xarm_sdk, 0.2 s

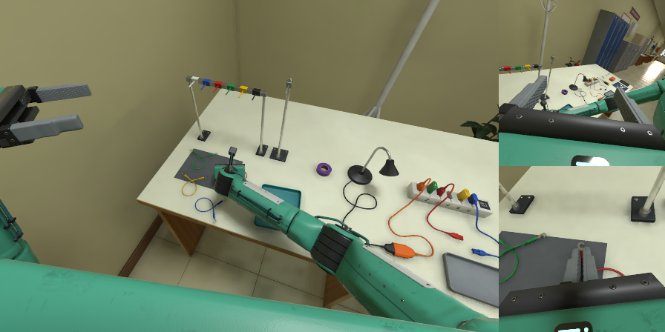R 696 161 17, 83 11 -55, 13 -99 1, 5. L 390 328 509, 50 -86 -7, -85 -50 15, 110. Camera 129 13 725, 62 8 -78, 13 -99 0
right.set_servo_cartesian([696.0, 161.4, 17.0, 179.5, -56.3, 8.0])
right.set_gripper_position(42)
left.set_servo_cartesian([389.8, 328.0, 508.8, 115.7, -80.7, 4.7])
left.set_gripper_position(850)

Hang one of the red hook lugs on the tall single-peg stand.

right.set_servo_cartesian([696.4, 160.1, 27.6, 179.4, -56.2, 8.0])
right.set_gripper_position(0)
left.set_servo_cartesian([390.3, 327.8, 508.8, 116.0, -80.8, 4.4])
